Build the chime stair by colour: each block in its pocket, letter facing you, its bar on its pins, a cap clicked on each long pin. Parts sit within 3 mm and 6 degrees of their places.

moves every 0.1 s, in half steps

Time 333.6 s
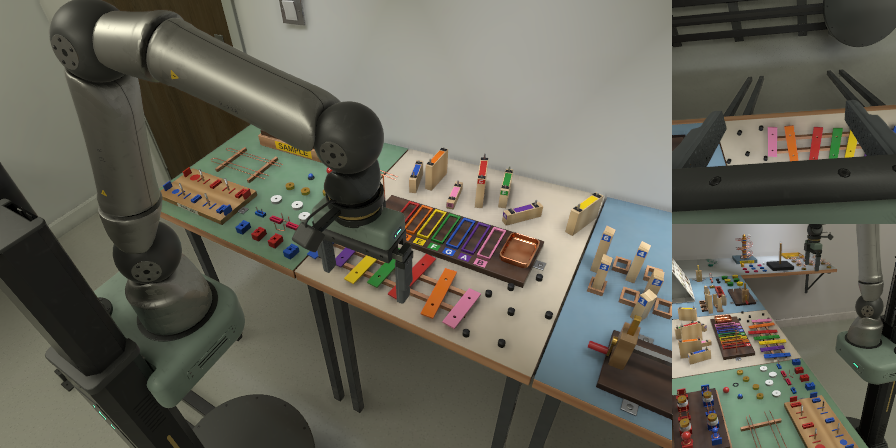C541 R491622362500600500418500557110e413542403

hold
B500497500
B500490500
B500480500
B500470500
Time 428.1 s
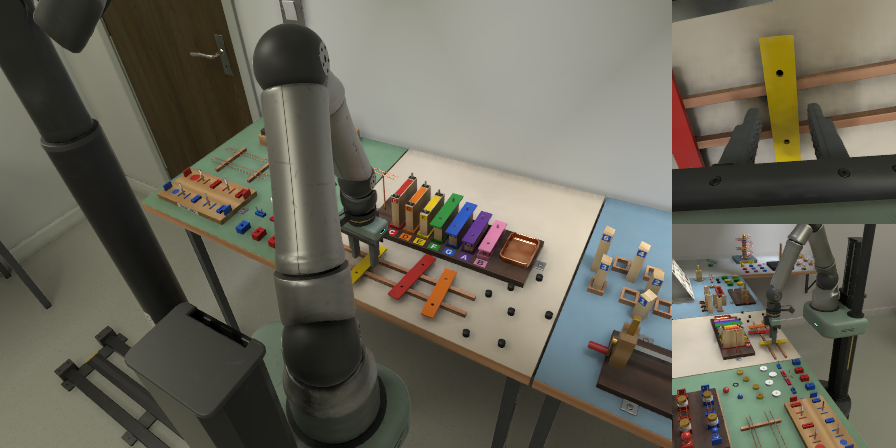C541 R490695444500600500423500564042e474557402

R500518500
R500508500500500500489
hold
R500496500
R502478501
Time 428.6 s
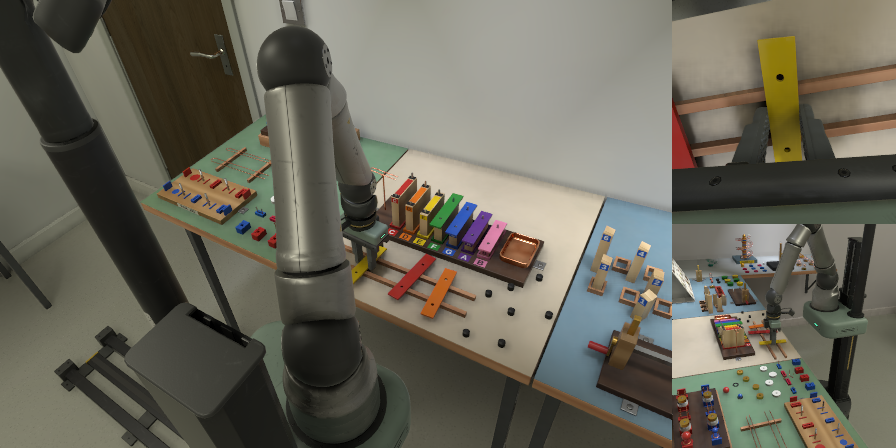C541 R490697444500600500423500564027e474559404

R504454501
R513424506500498500500
R525406516500496500500
R544408528498496499500
R561420541498496499500
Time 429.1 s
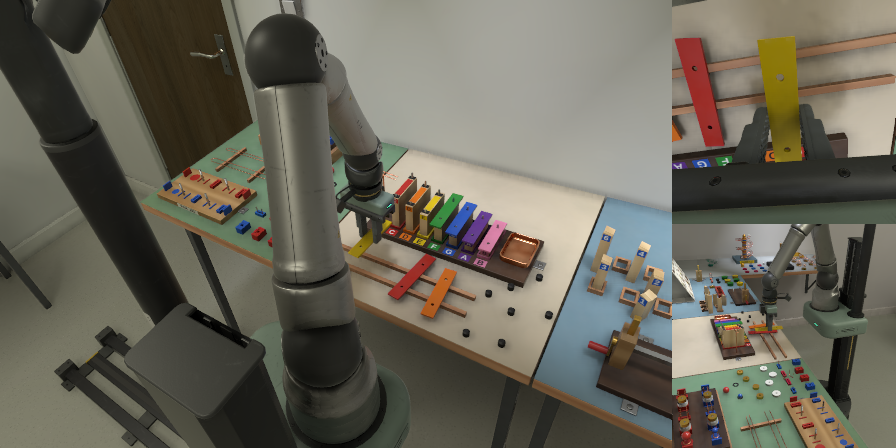C541 R496677447500600500422500563027e474551391

R577440550500496500500
R588458553500496500500
R593474559500494500500e527526543
R592486561500494500500
R591502560501496498500
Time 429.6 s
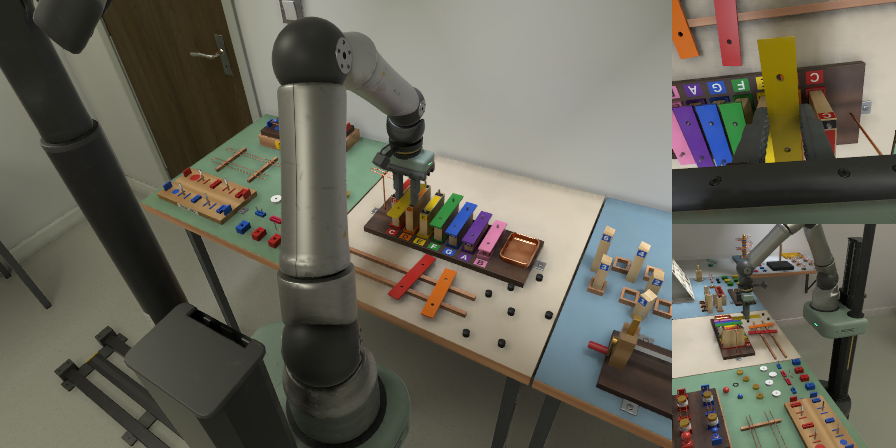C541 R519666463500600499419500559027e482556399

R587516553502496499500
R560530537
R530538519
R508526509
hold
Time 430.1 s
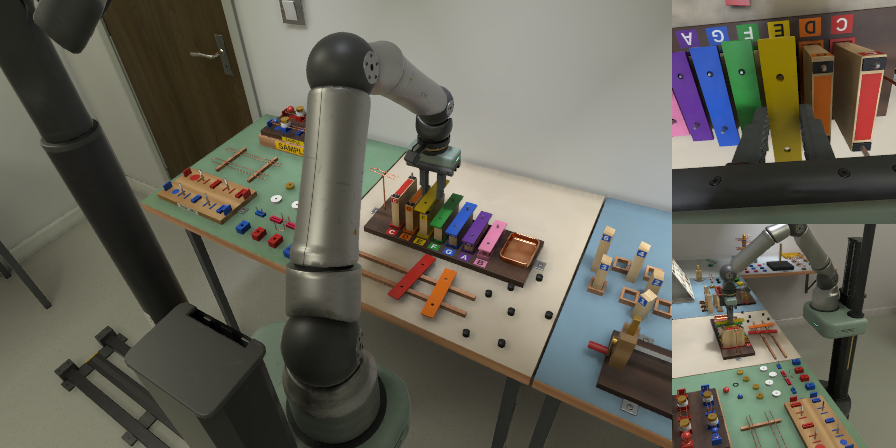C541 R533673471500600500418500557027e490564409

hold
hold
R501504498
R501510498
R500516500
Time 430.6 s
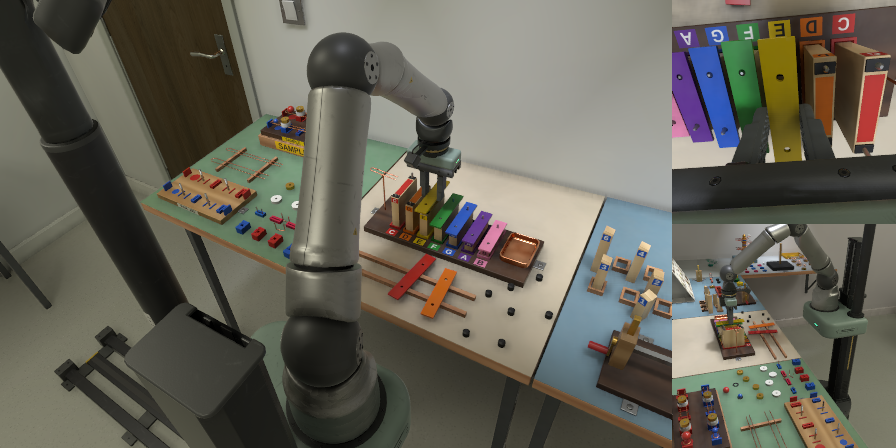C541 R533674471500600500418500557027e490565409

R500520500
R500518500
R500514500
hold
R501502498
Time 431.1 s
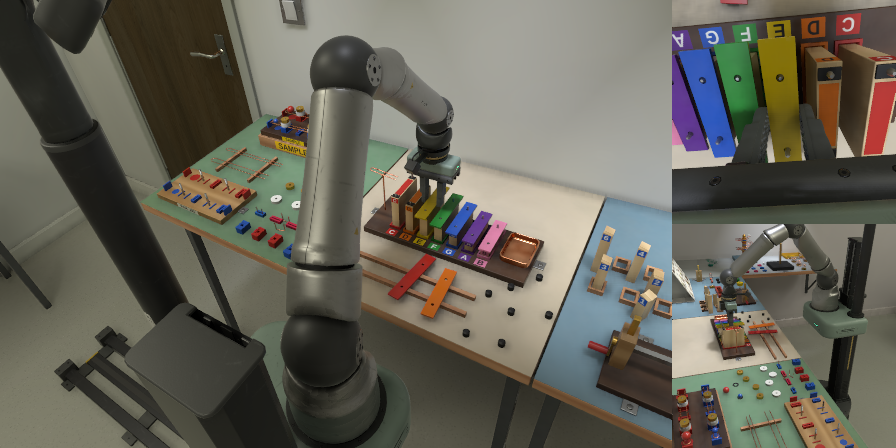C541 R533678471500600500418500557027e491566411

hold
R500500500
R500500500500500500510
R500500500500500500503
R500496500
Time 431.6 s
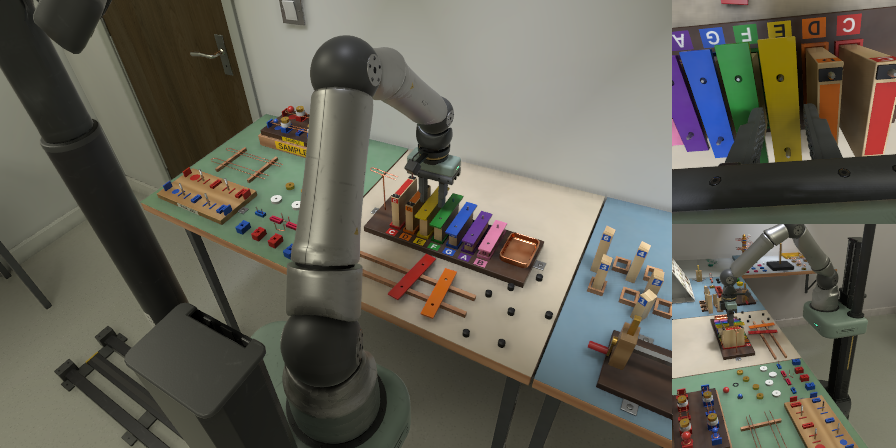C541 R533678471500600500418500557030e491566411

R499478498
R498460487
R495456453
R493462419498500499512
R493476398498498499500
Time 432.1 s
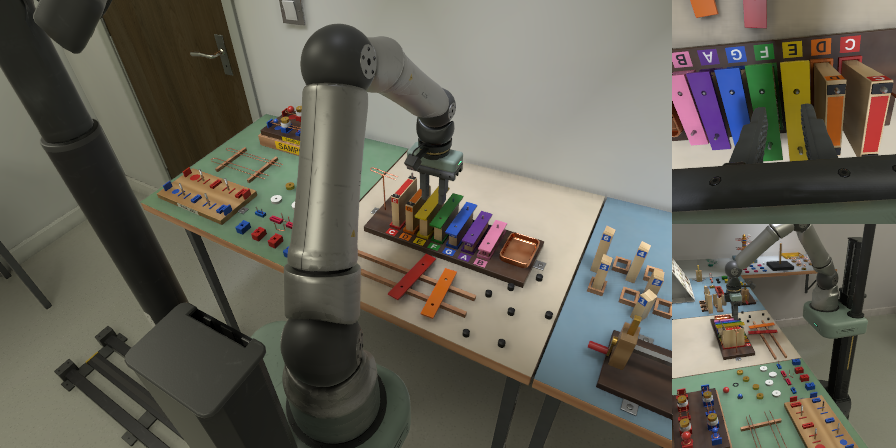C541 R532669461500600500418500557032e489558401

R491494391
R492504387500498500500
R489512390
R490526393499498502500
R492542402
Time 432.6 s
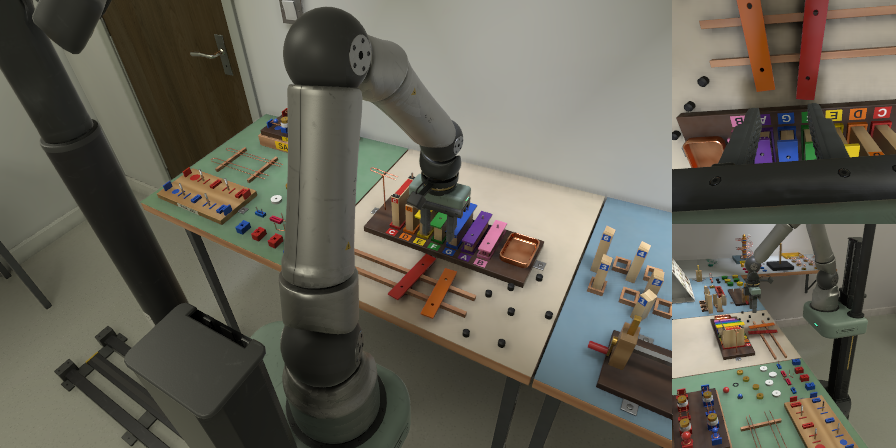C541 R530671431500600501417500555042e487548383

R492564421498498499500
R494580442498498499500
R497574468
R500556485
R499530496
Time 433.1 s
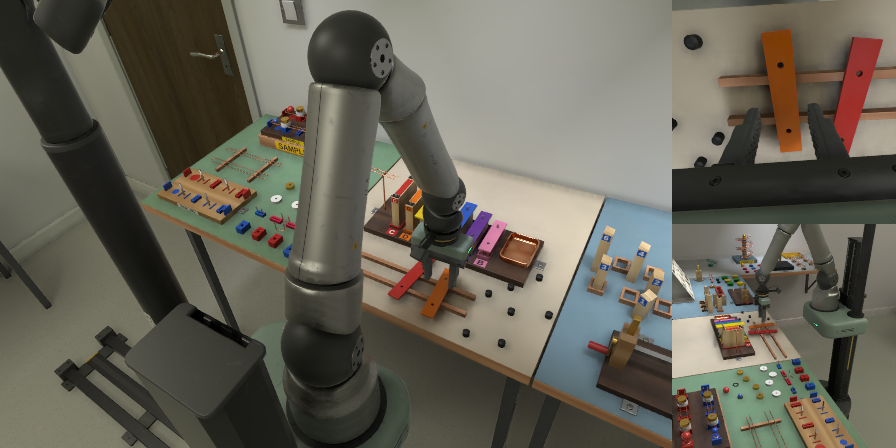C541 R529689417500600500416500554042e494552388

R500510500
hold
hold
hold
R499512502500498500500
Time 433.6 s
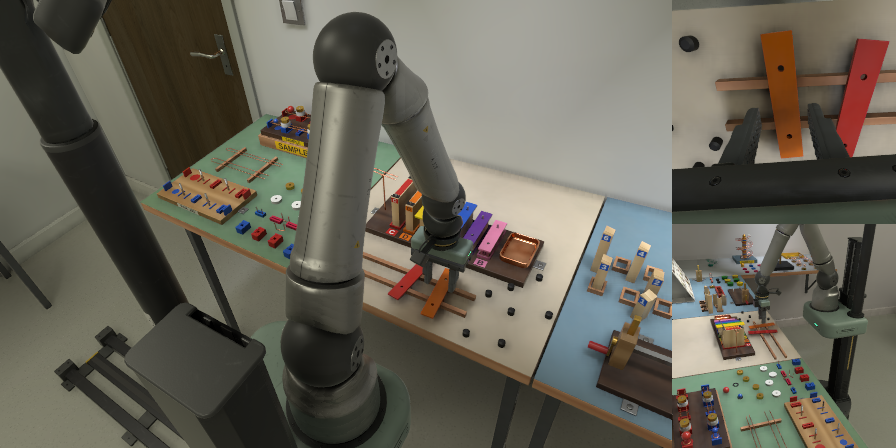C541 R529691417500600500416500554042e495552389

R499526502500496500500
R499532502500496500500
R499528502500496500493
R499518502
R500508500500500500489
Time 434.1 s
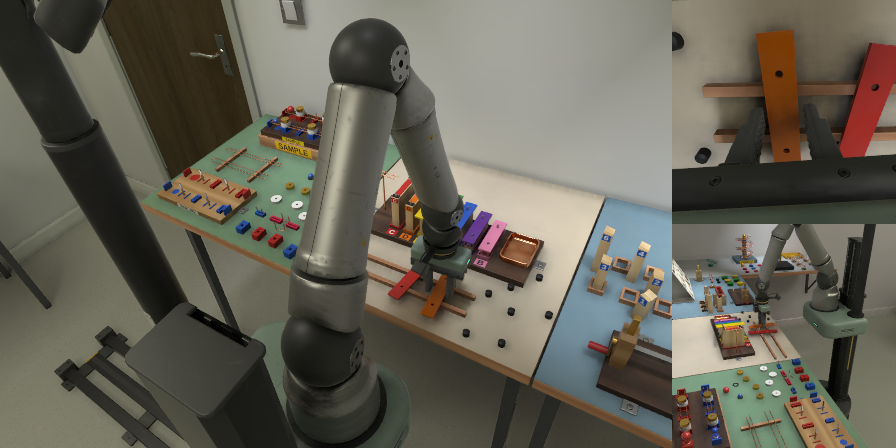C541 R528697418500600500414500552027e499556394

hold
R500496500
R500476500
R501448504
R498420520
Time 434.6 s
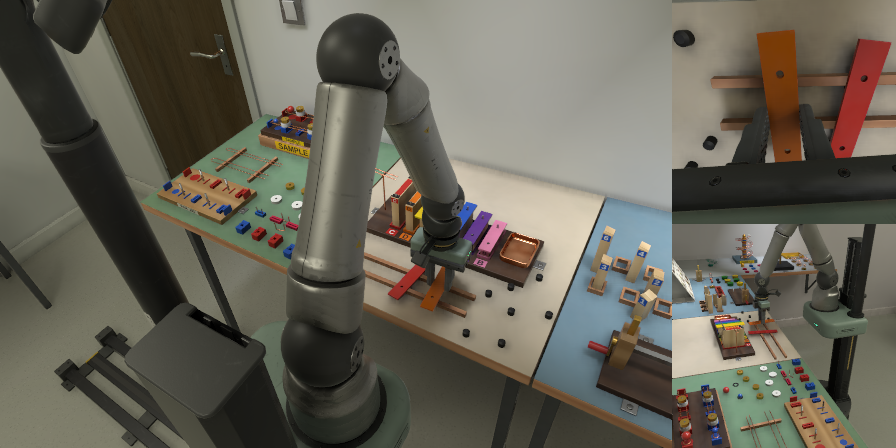C541 R528689418500600500415500552028e496553390

R499402539500502500500
R498408564500504500500e454478472
R497424587500504500500
R494446605500504500500
R494464611500504500500
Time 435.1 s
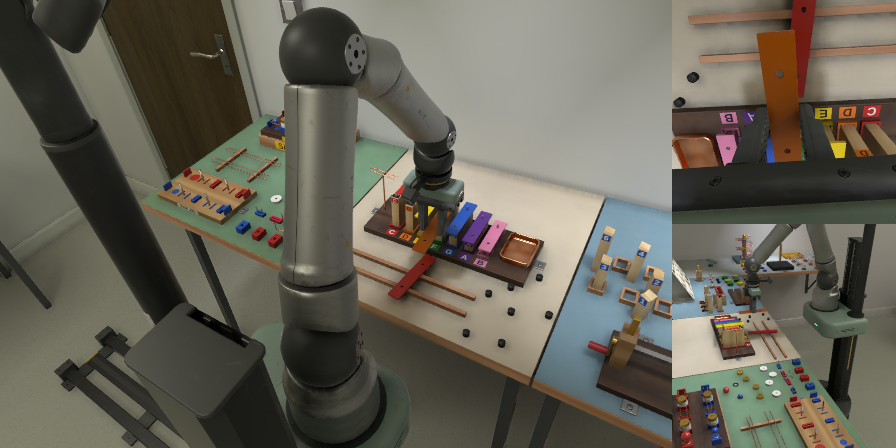C541 R527669440500600500416500555028e485549386

R494482617500504500500
R493492621
R494498619502502501500
R495502613502502501500
R495512586
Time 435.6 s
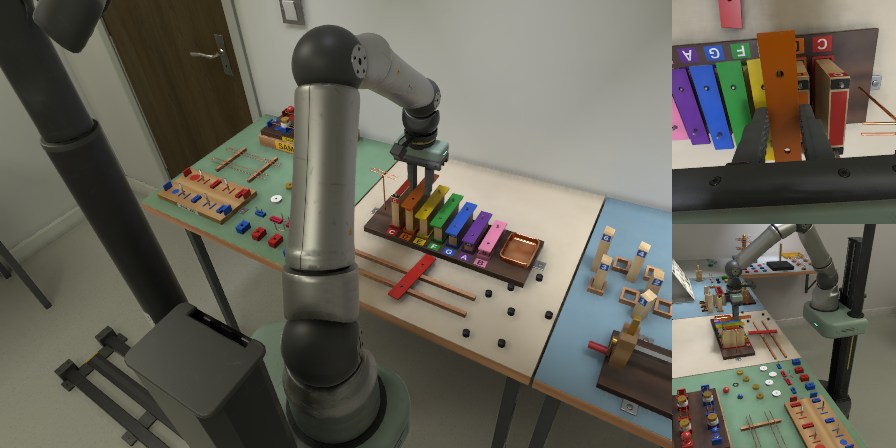C541 R526667472500600499418500557028e486560404

R497520553
R499514523
R500506506
R500500500
R500500500500502500500
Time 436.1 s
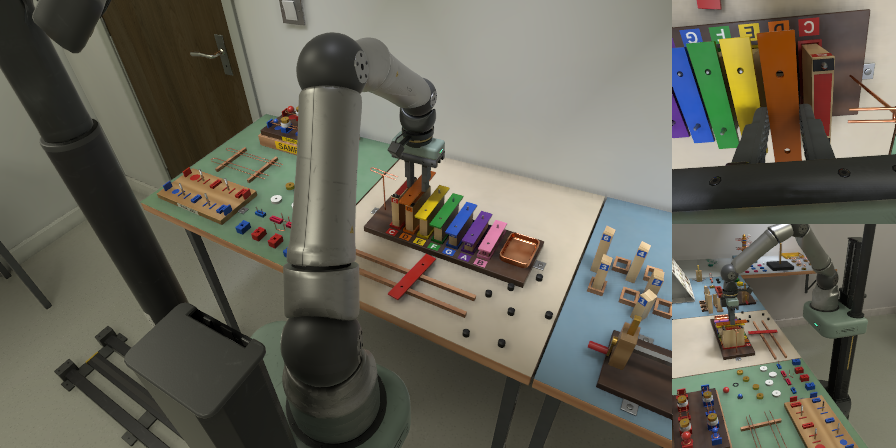C541 R525670477500600500418500557028e487564410

hold
hold
R502502499
R502508499
R500516500
R500520500
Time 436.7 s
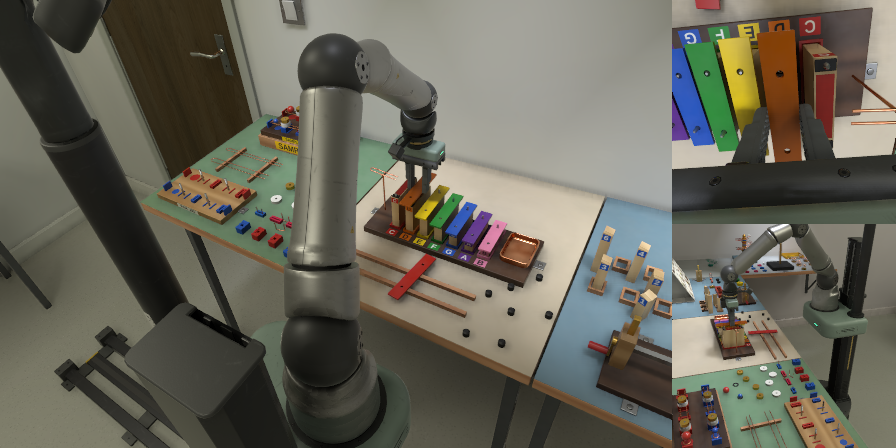C541 R526672477500600500418500558028e487565411

R500518500
R501514498
R500508500
R500502500
hold
hold
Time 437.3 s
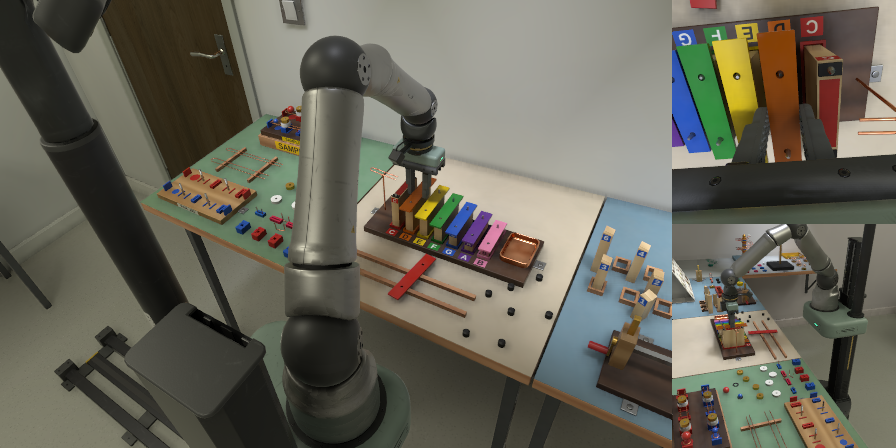C541 R526675476500600500418500558028e487566412

R500500500500500500510
R500500500500500500503
R499486496
R497462491
R489456461
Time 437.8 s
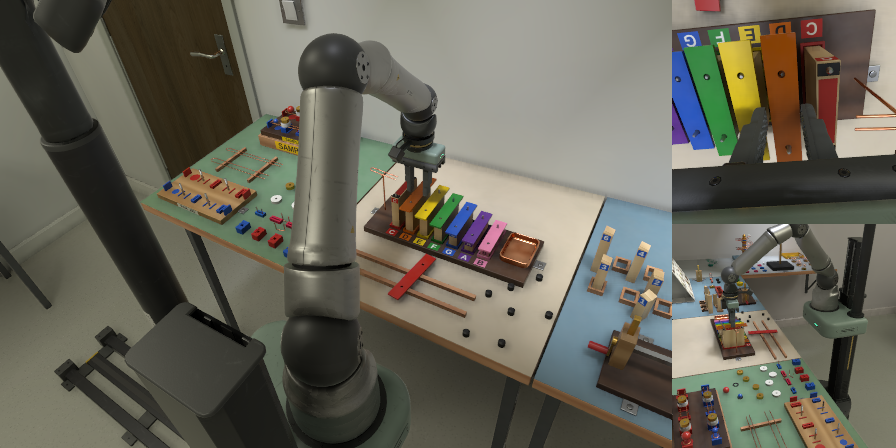C541 R525671476500600500418500558031e487564410

R478472418500504500500
R469488386500508500512
R468498378500508500500e472448419
R468512378498508499500
R466528381498508499500
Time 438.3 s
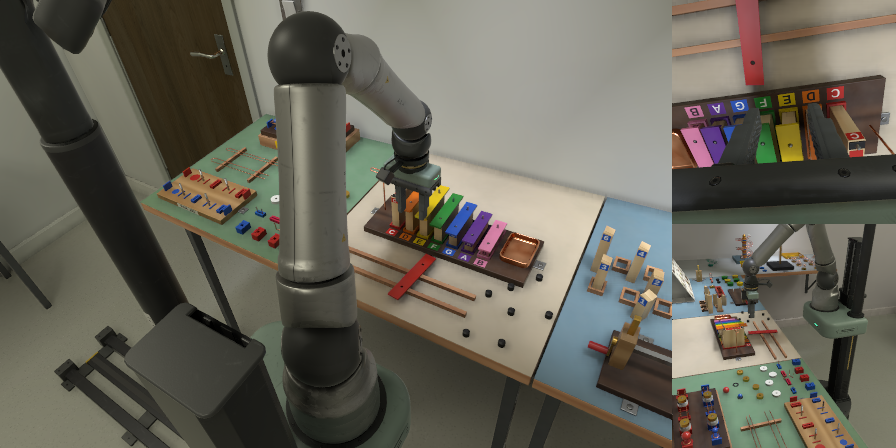C541 R518668447500600500422500562043e481550389

R471552393500508500500
R476578413500508500500
R484586441498506501500
R492578471498504501500
R498554491
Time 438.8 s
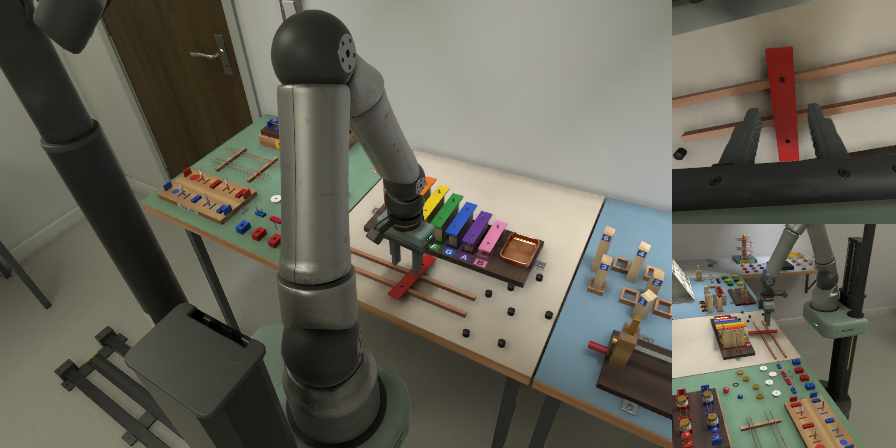C541 R512687427500600500426500567043e483551390

R501522498
hold
hold
hold
R499514502
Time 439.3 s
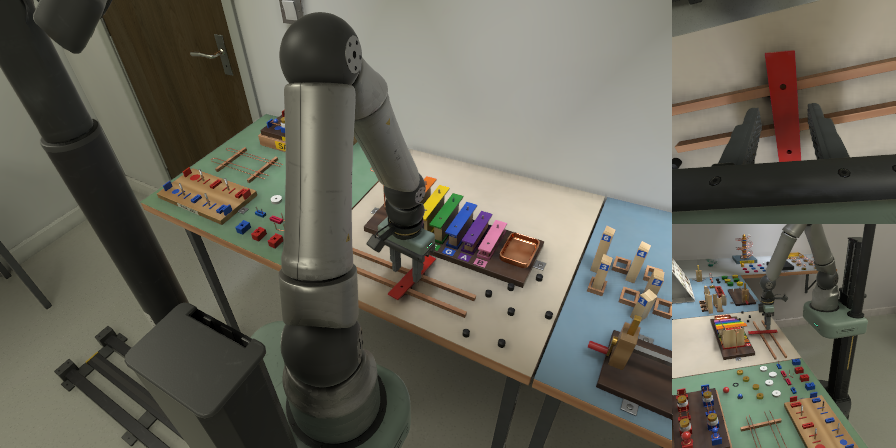C541 R512690426500600500426500567043e484552393

R499528502
R500532500
R500528500500500500493
R500518500
R500508500500500500484
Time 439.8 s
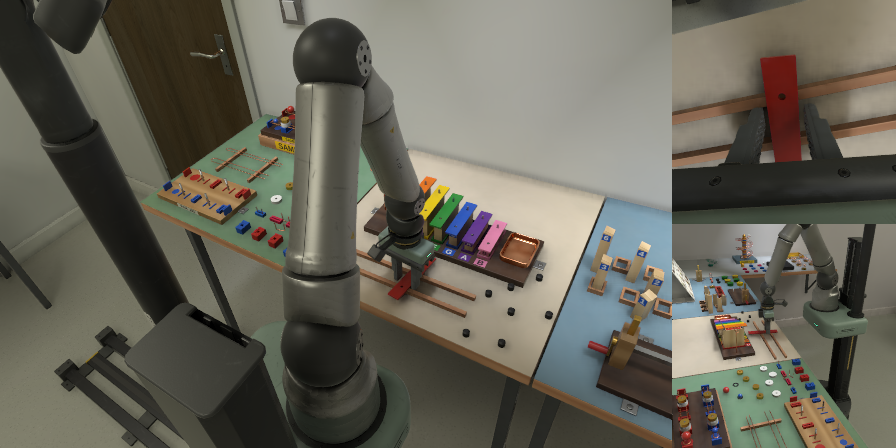C541 R512697427500600499426500567036e488556398

hold
hold
hold
R500498500
R500476500500500500490
R500448500
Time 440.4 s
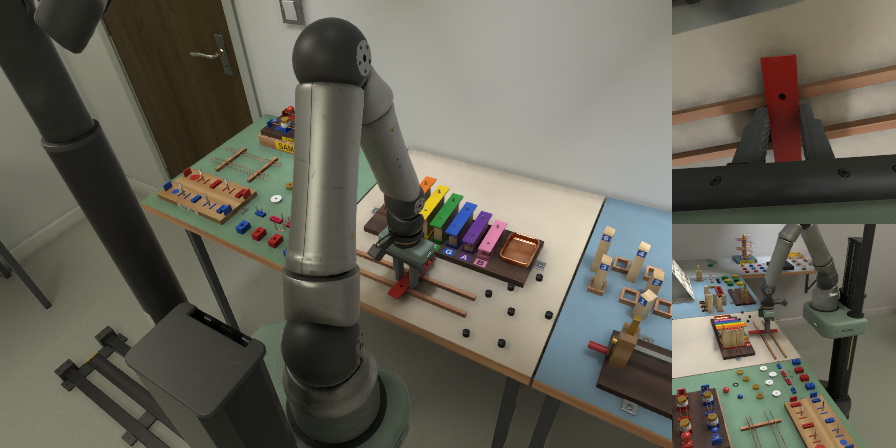C541 R512695427500600499426500567027e487555397

R499418502
R501398511500498500500
R502396534500496500500
R503408561500494500500
R505434587500492500500
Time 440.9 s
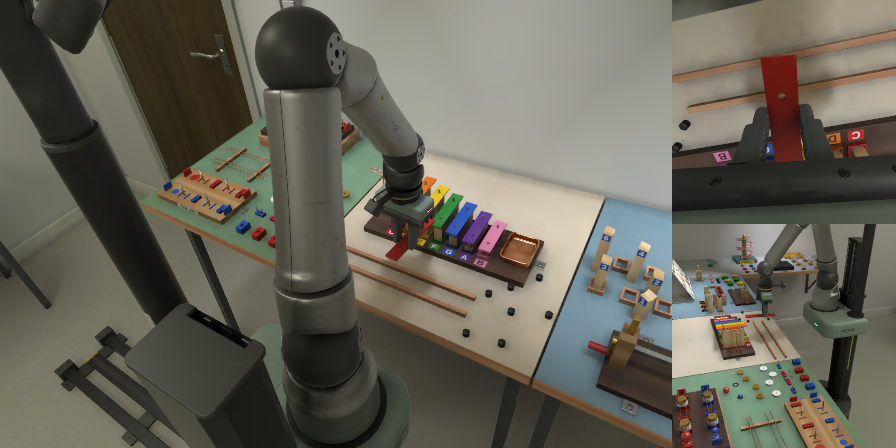C541 R512670434500600500424500565027e479546380

R507458604500492500500
R505478616500492500500
R504490618500492500500
R505498616501492498500
R507504611502494499500
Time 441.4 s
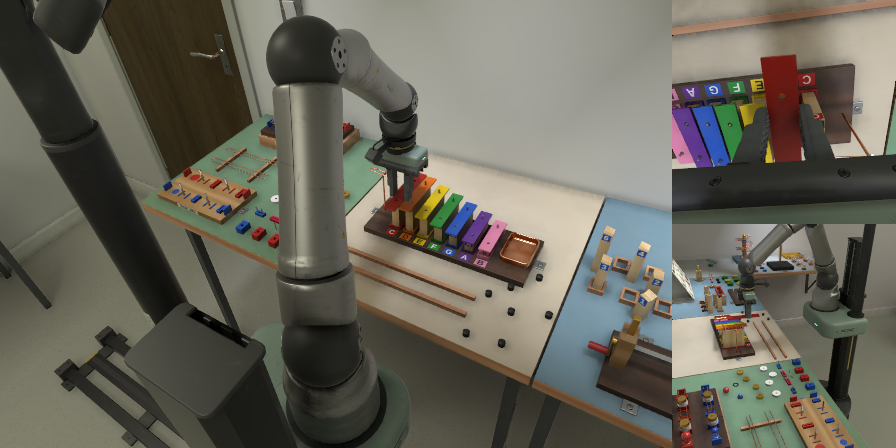C541 R514664465500600499419501559027e480555398

R505512583502496501500e501542561
R503520553
R499516525
hold
hold
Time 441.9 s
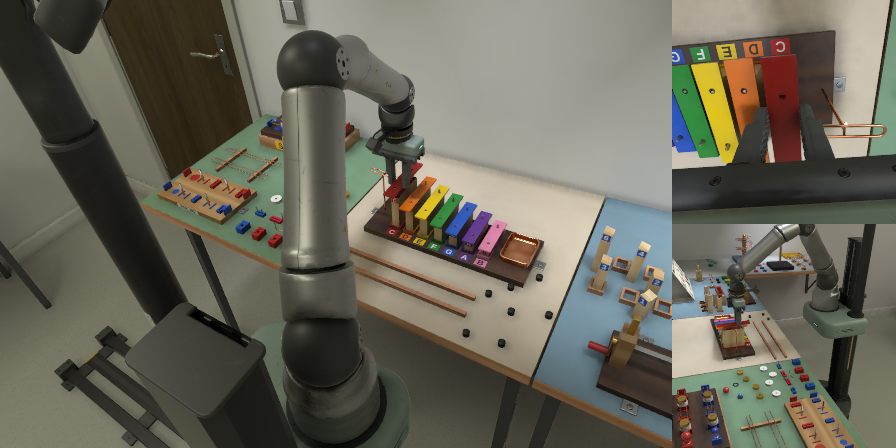C541 R514667478500600500418500558027e480562408

hold
R502504501
R502510501
R502516501
R500518500
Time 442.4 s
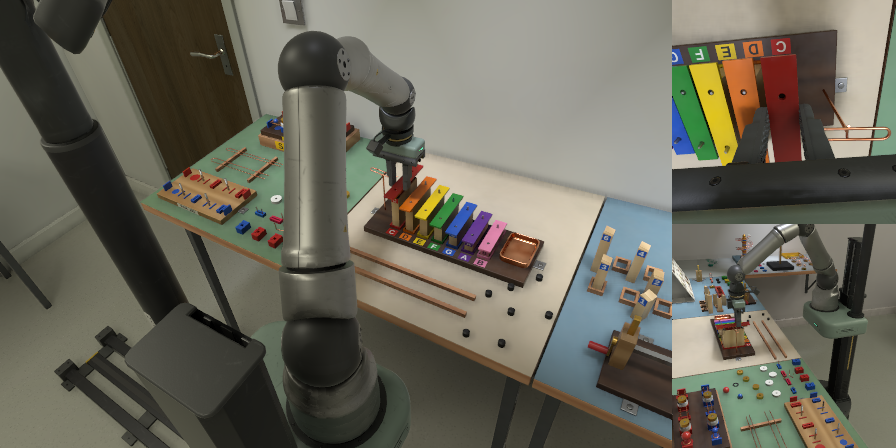C541 R515669478500600500418500558027e480563409

R500518500
R500514500
R500508500
hold
hold
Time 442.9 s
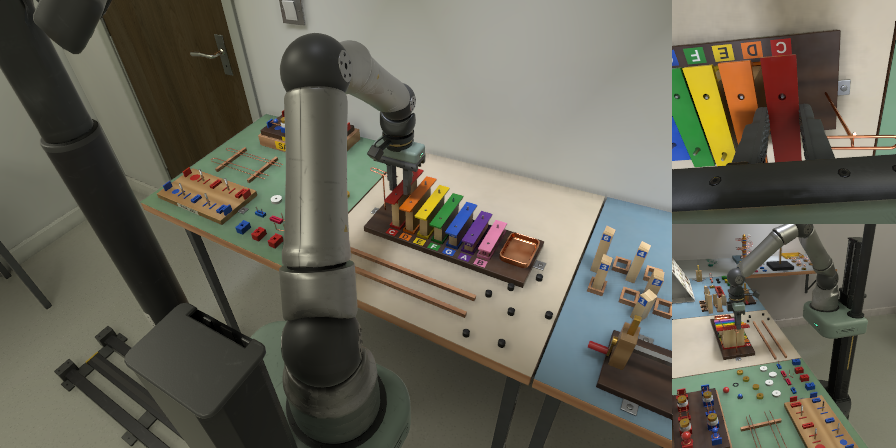C541 R515672478500600500418500558027e481564410

R498502499500500500510
R498502499500500500504
R501486498
R503460497
R516454474
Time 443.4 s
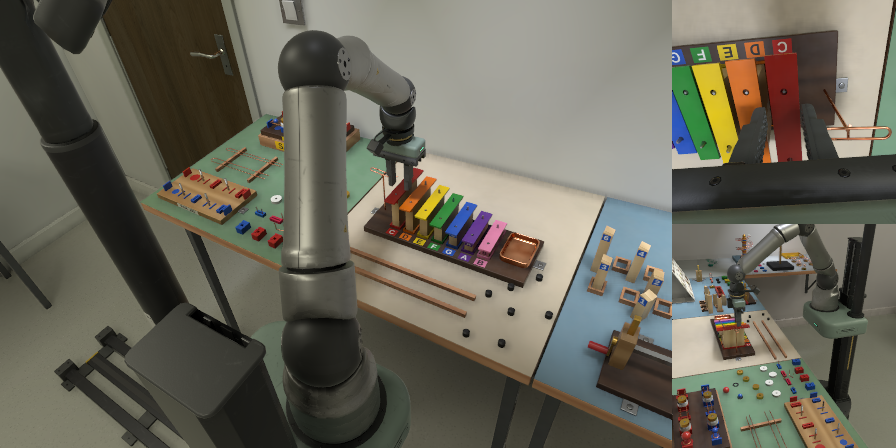C541 R515667477500600500418500558031e481562408

R543472433
R562488404500500500495
R567496395
R565500394
R565500394
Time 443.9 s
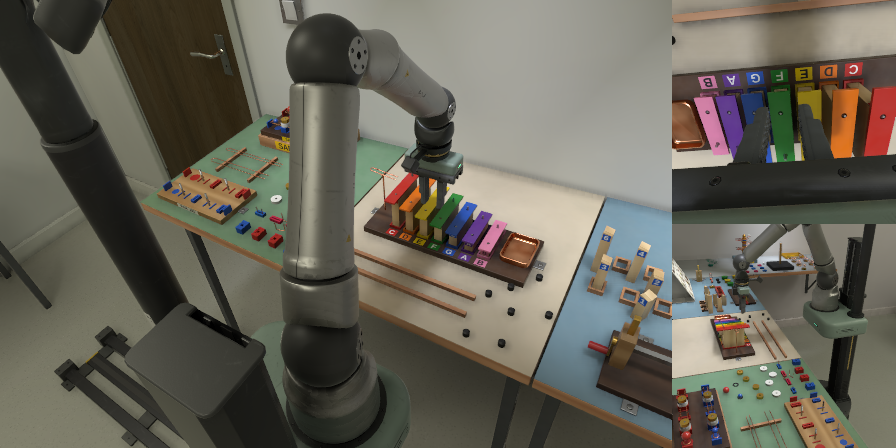C541 R532664450500600500418500558026e486553394

R566504397
R566512397
R564526398
R560542403
R552566417
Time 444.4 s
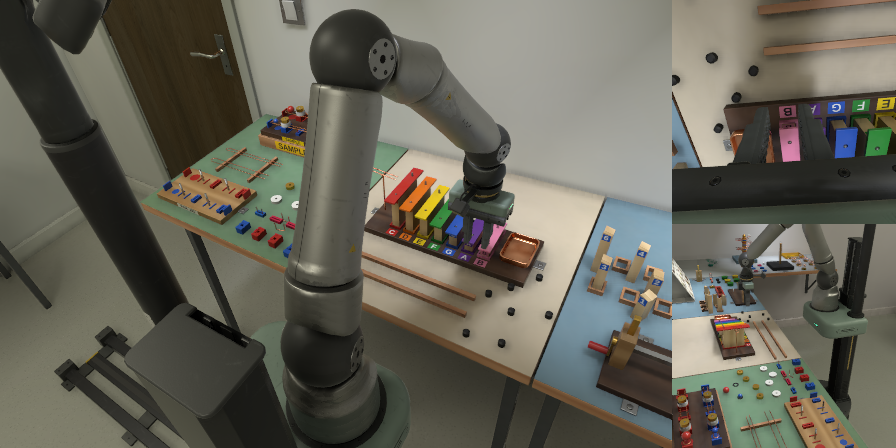C541 R549672423500600500418500558026e494550385

R540588435e551528532
R525592457
R512578481
R504552493
hold
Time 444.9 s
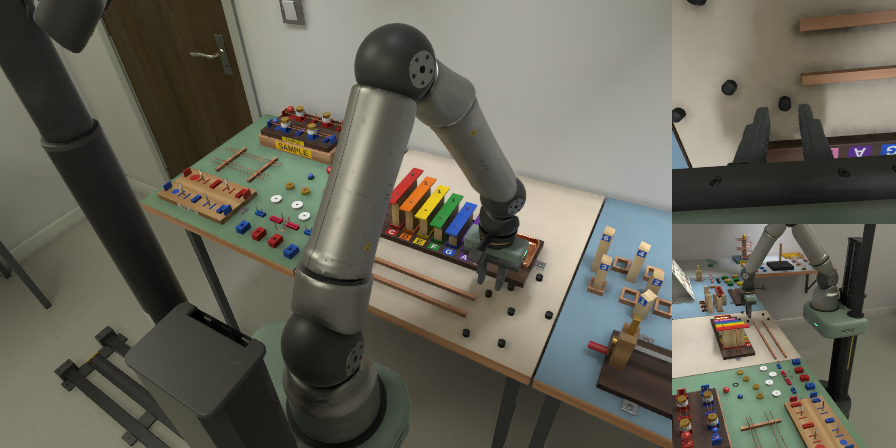C541 R554691415500600500418500557026e507558393

R500504500
hold
hold
R501514502
R503532505
R503540505
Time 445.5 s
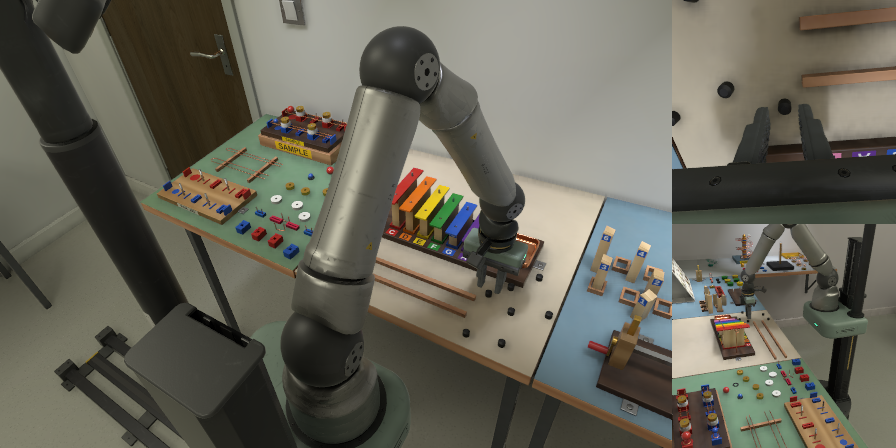C541 R554695415500600500418500558026e509560395

R499536502500500500493
R500522500
hold
hold
R498500499500500500481
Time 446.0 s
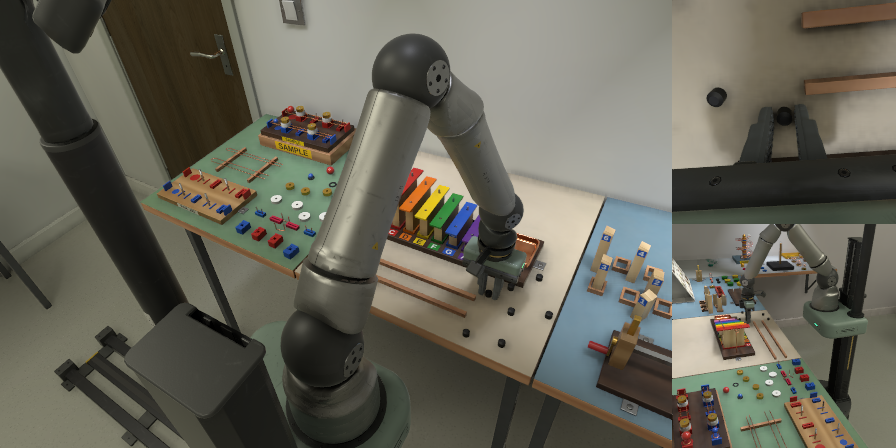C541 R554700415500600500418500558019e512563397

hold
hold
hold
R500496500
R500476500
R499450504
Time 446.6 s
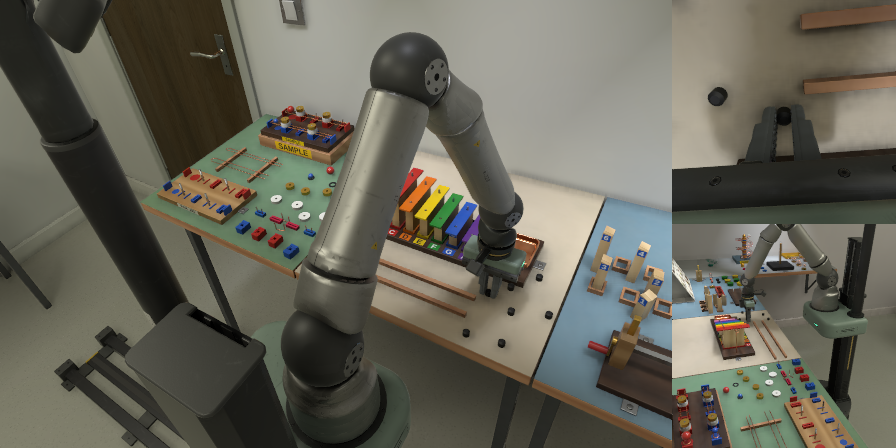C541 R554698415500600500418500558013e511562396

R495418515
R490400528
R479400548
R474412567
R467430584
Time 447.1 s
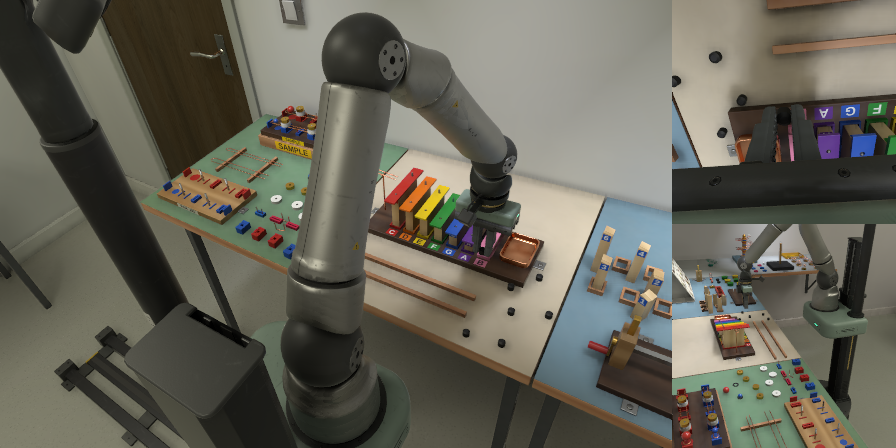C541 R550673426500600500418500558013e496552388

R461448595
R457464604
R455476608
R455486610e479524550
R455494610e479530556
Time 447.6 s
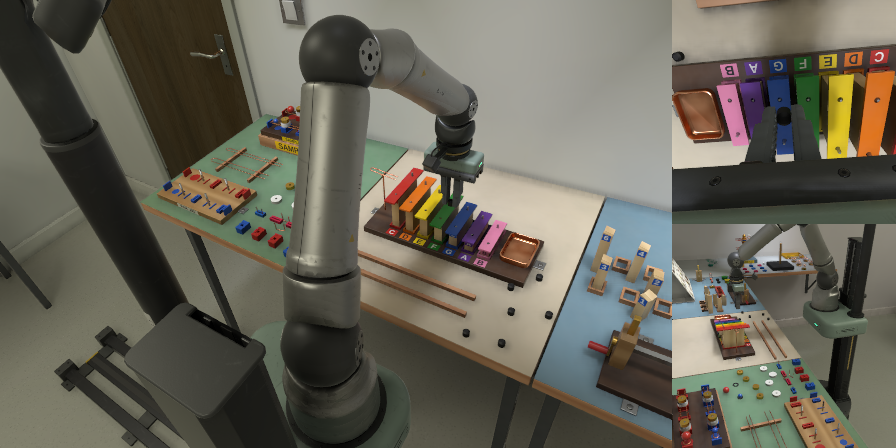C541 R539663454500600499418501558013e489555397

R455500610
R457502610
R457502610
R457502604
R466512578
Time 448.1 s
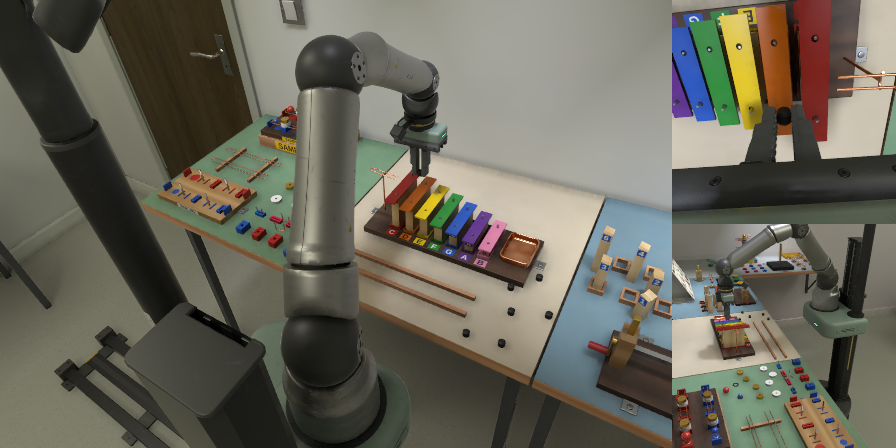C541 R526663484500600499418501558013e486567413

R479520548
R493514523
hold
R501500498
hold
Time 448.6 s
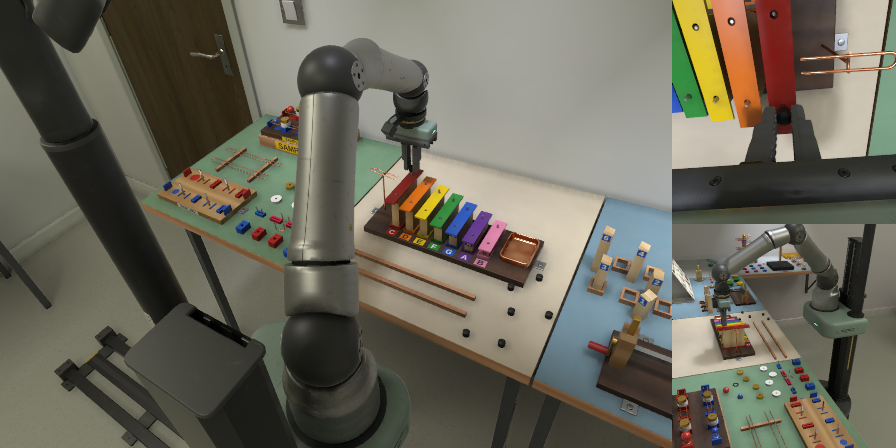C541 R524666491500600500418500558013e485571417

R500502500
R502506501
R502510501
R500514500
R500516500
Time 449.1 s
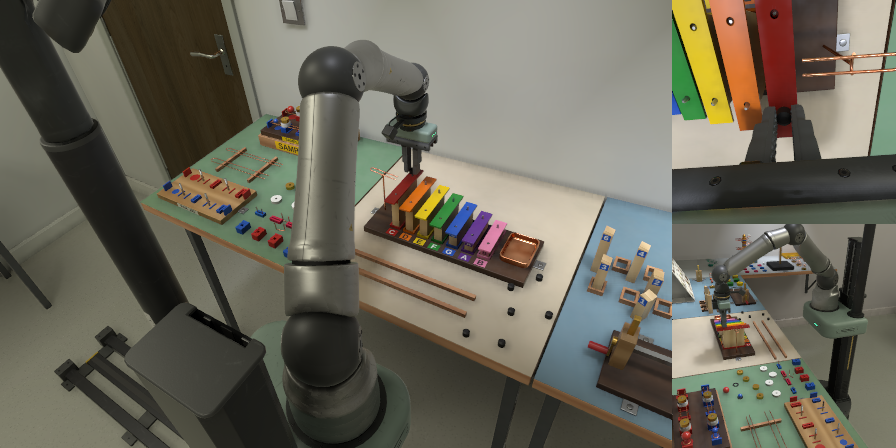C541 R524668491500600500418500558013e485572418

R500516500
R500516500
R500520500
R500528500
hold
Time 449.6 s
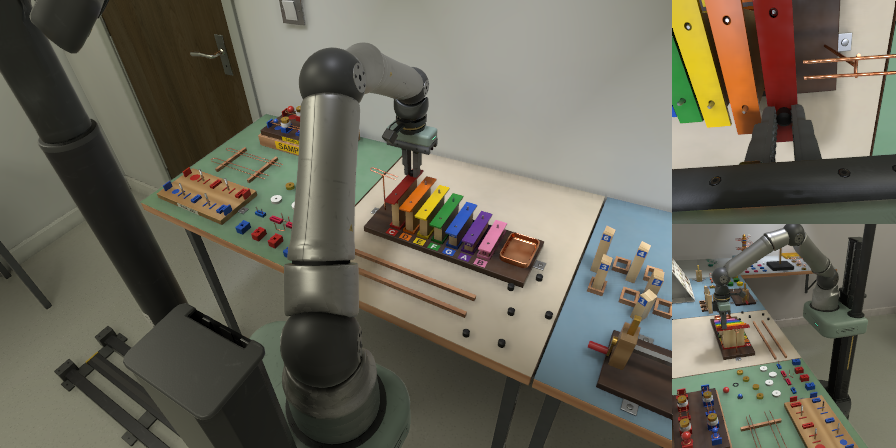C541 R524670491500600500418500558013e486573419

hold
R499520498
hold
R499518498
R499510498
R499502498500500500510
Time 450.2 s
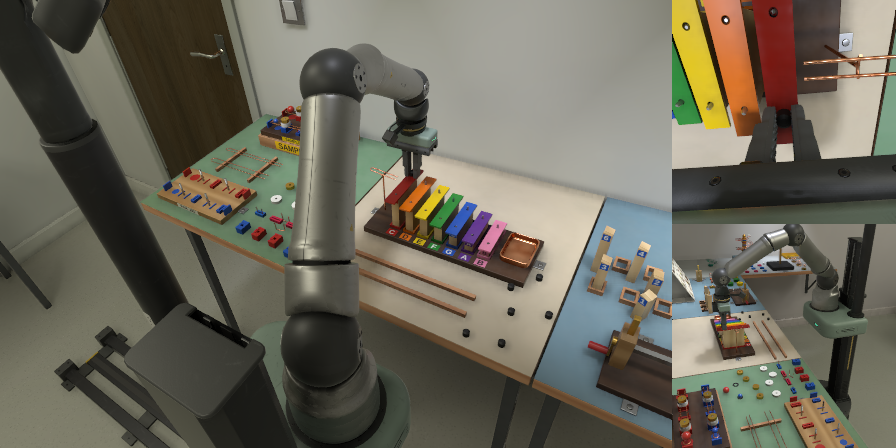C541 R524671491500600500418500558013e486573419

R501500498500500500506
hold
R500500500
R498498499
R498482499
R498466501
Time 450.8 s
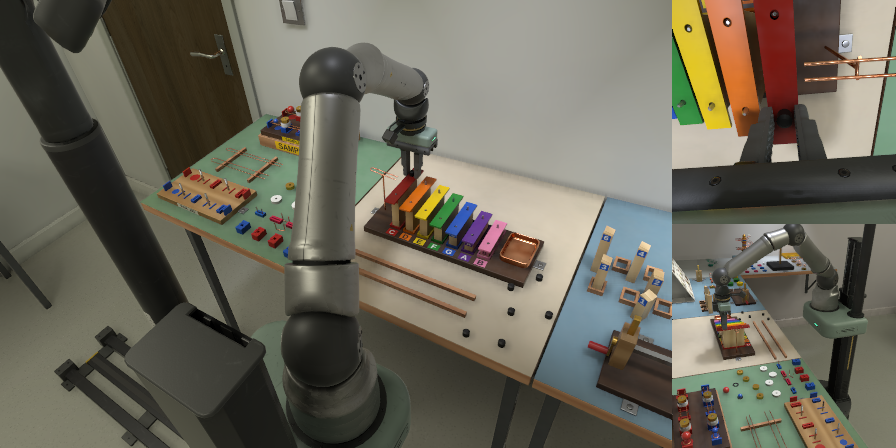C541 R524669490500600500418500558019e486572418

R500474500
R500490500
hold
hold
R500500500500500500481
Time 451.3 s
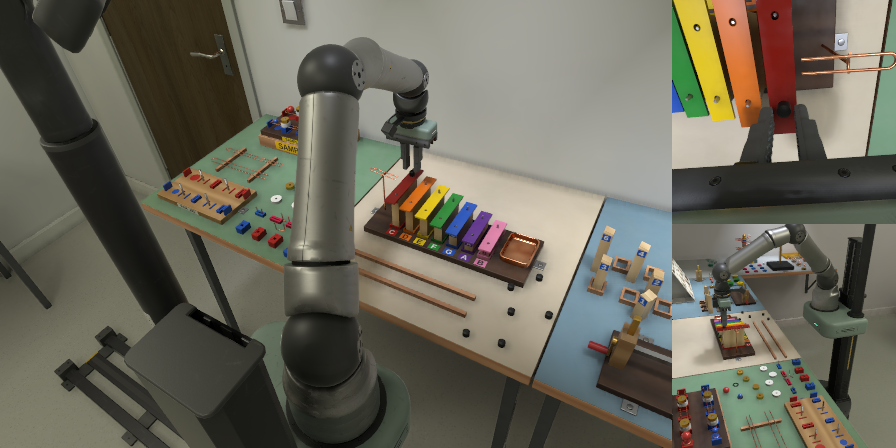C541 R524666490500600500418500558019e485571417

hold
hold
hold
R500502500
R500508500
R500514500
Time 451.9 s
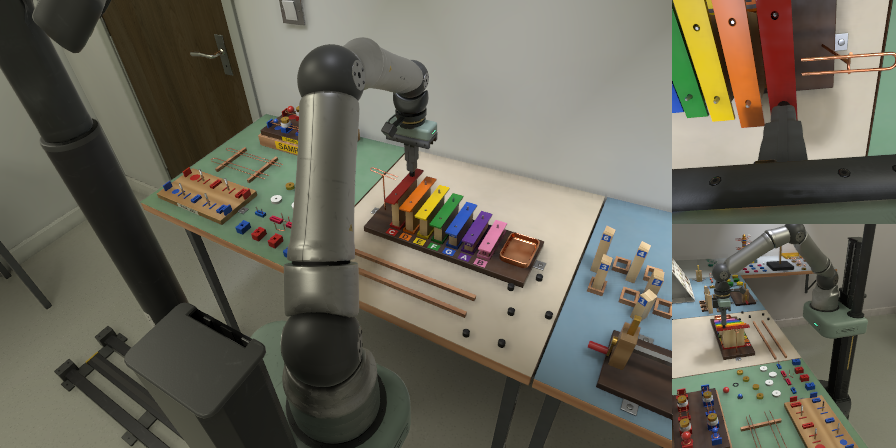C541 R524666490500600500418500558000e485571417

R500520500
R500524500
R498536499
R499544498
R499546498
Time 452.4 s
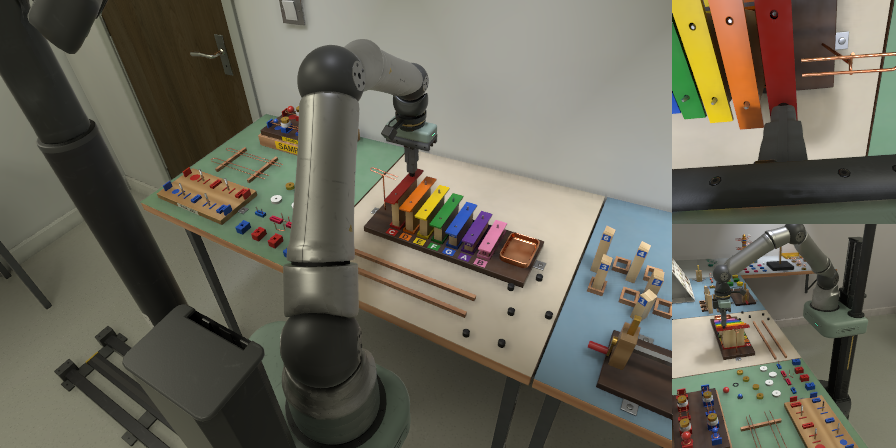C541 R524667491501600502418500558000e486571417

hold
R499544498
hold
R499540498
R499516498
R502490492
R522466461
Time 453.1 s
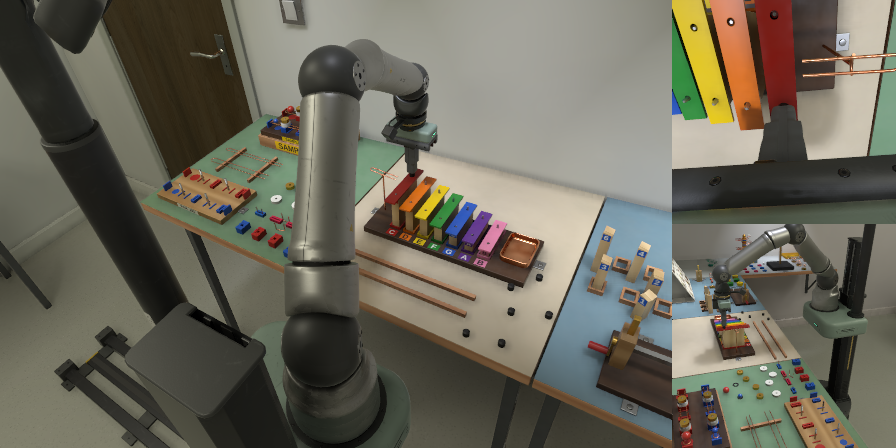C541 R524667490500600500418500558000e486571417

R543452425500500500526e504452451
R556468404
R562490397
R566498390
R564500390
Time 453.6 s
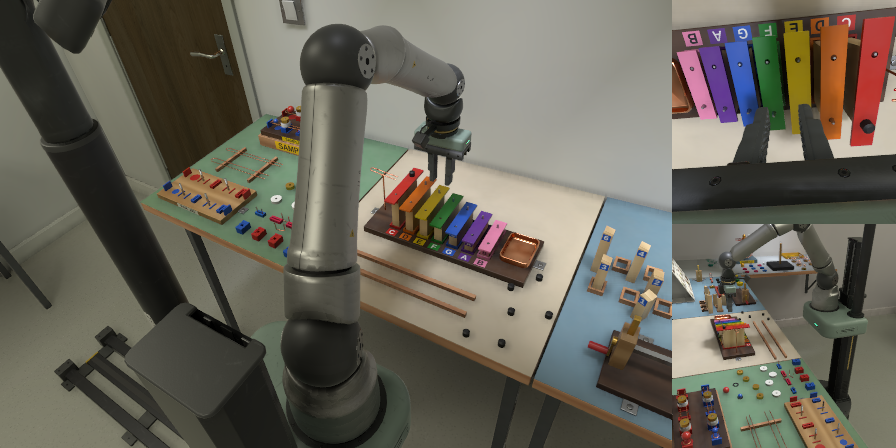C541 R539660465500600501418500558026e489559402

R564504392
R565508394
R565516394
R562526395
R558546403
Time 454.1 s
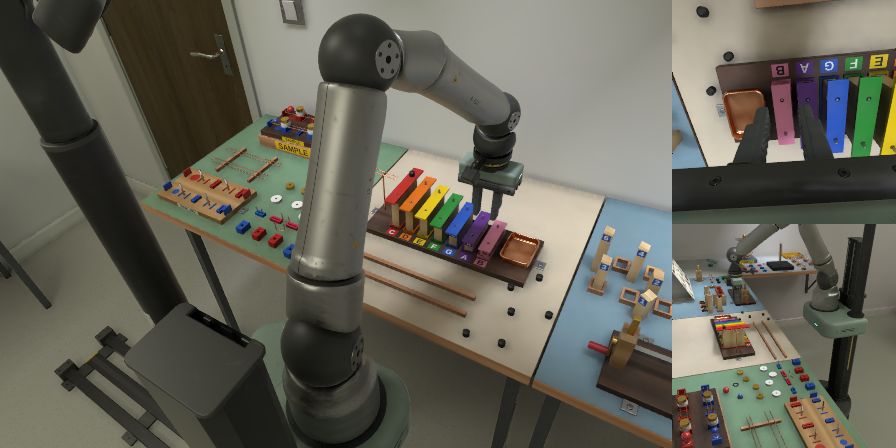C541 R556664435500600500418500558026e497553390

R553564412
R541588431
R529602450
R516590474e545538532
R505568489
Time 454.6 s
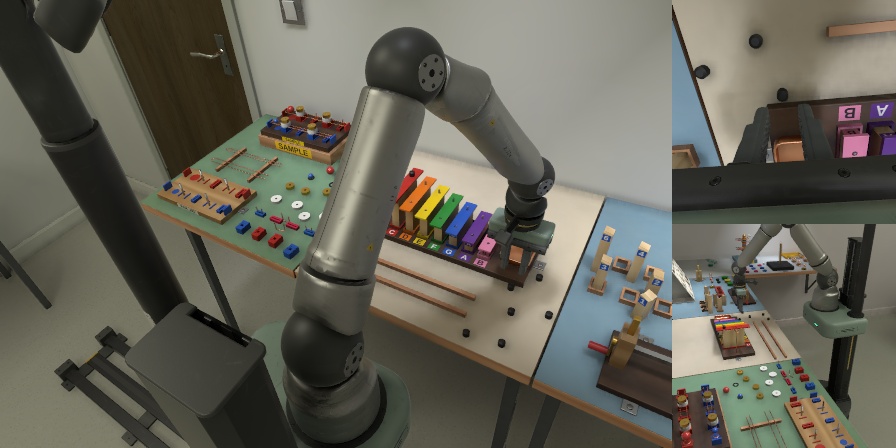C541 R567686418500600500418500558026e511561394

R501536498
R500512500
hold
hold
R499516502
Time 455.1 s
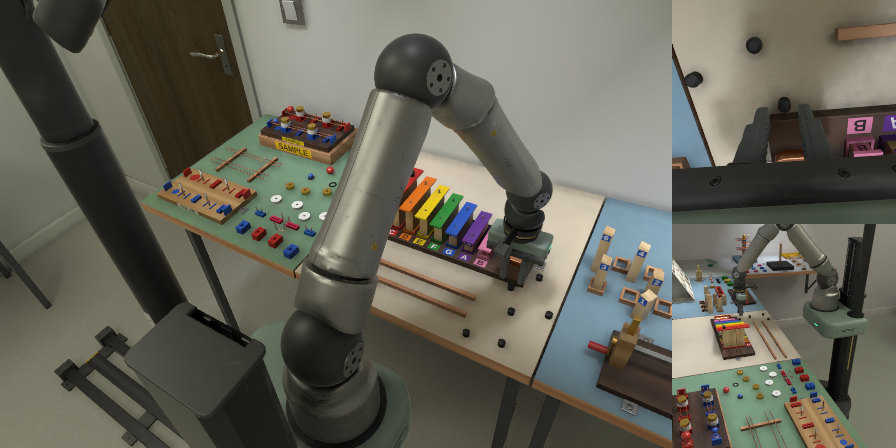C541 R567691418500600500418500558026e513563396

R499532502
R502540501
R502536501500500500493
R500522500
hold
